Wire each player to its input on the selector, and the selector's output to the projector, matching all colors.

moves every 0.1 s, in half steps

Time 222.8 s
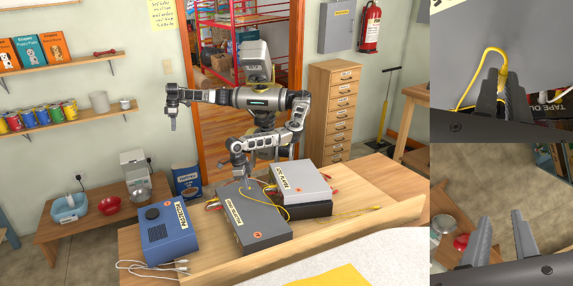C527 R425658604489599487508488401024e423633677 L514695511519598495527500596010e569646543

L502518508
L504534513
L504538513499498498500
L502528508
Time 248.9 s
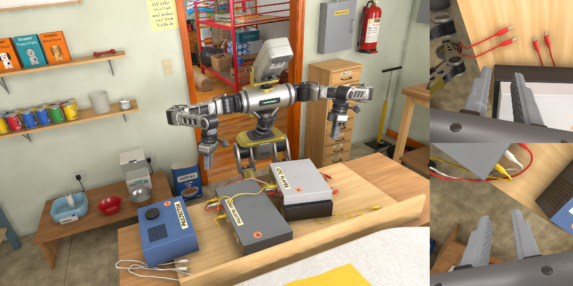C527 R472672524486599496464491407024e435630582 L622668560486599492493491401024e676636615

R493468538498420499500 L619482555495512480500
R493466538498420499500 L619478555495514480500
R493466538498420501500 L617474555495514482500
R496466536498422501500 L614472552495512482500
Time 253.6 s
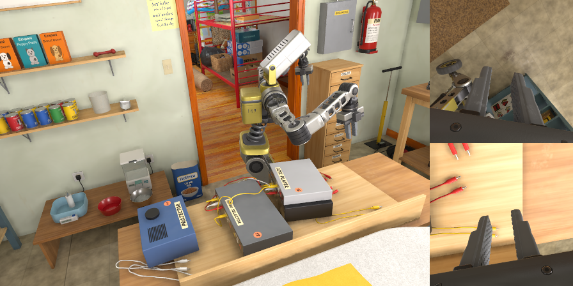C527 R638659546516599495587488547024e568632514 L635659747516599505589488456024e571634774

B500500565
L500500498 B500500560
B500500555
R500500498 B500500550
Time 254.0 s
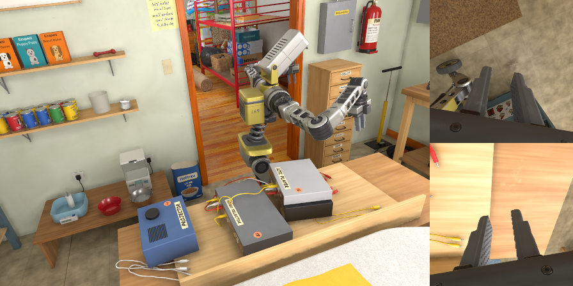C527 R654659563517599498578488562024e591632520 L616659760515599508595488472024e547634776

B500500545
B500500539
R498500499 L502500501 B500500533
B500500526
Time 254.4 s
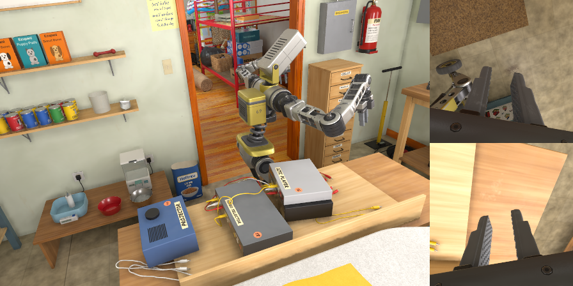C527 R662659574517599500570488570024e606632526 L603659766514599510598488483024e532634774

B500500520
L501500498 B500500513
R499500497500502500500 B500500507
B497500502
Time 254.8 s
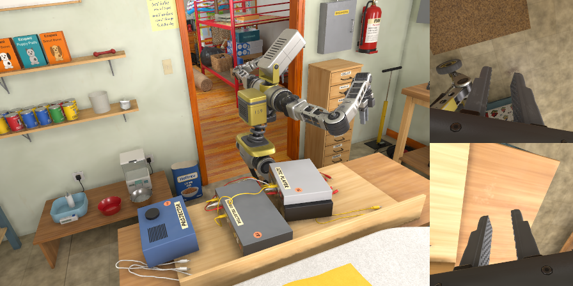C527 R664659578517599500568488572024e611633528 L599659768513599510598488486024e526634773

B489500500
B478500500
B467500500
B457500500
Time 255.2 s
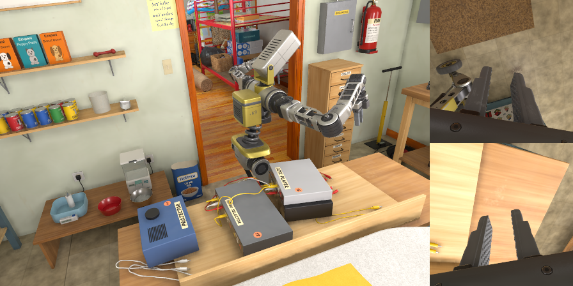C527 R654659575517599500569488572024e603633525 L589659765513599510598488486024e519634771

B449500500
B442500500
B437500500
L500500500 B433500501
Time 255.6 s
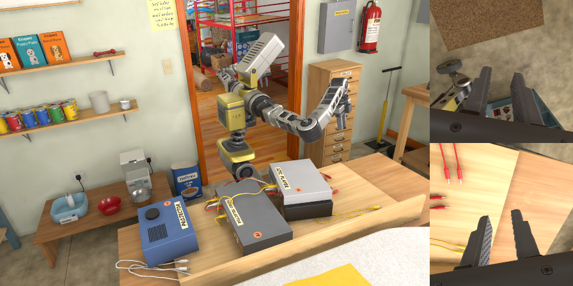C527 R630659567517599500569488572024e580633518 L565659756513599510598488486024e496634763

R500500500 B431500501
B432500500
B434500500
B438500500
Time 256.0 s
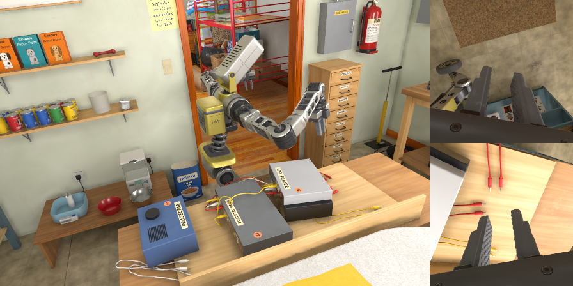C527 R603659557517599500568488572024e553633509 L537659747513599510598488486024e468634754

B444500500
B451500500
B459500500
B469500500
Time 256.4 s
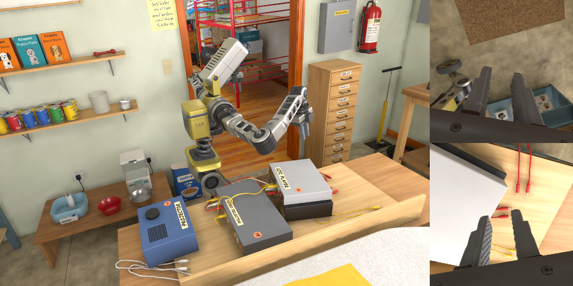C527 R586659552517599500568488572024e532633502 L520659741514599510598488486024e448634747

B480500500
B491500500
B498500496
B501500488
